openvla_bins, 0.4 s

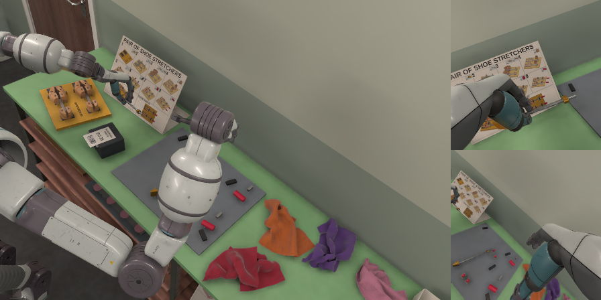R -26 1 1139, -13 66 74, 45 -63 63, 119, tips 21 -14 152, 30 130 154, 6 130 155. L -439 -223 1679, 11 75 65, -66 55 -52, 2, tips 21 -46 153, 33 -67 154, 9 -71 152. Base. Camera 1303, 13 -66 -74

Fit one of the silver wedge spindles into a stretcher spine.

128 128 128 128 128 128 255 128 128 128 128 128 128 128 128 128 61 96 152 117 146 120 0 128 128 128 128 128 128 128 128 128 128 128 128
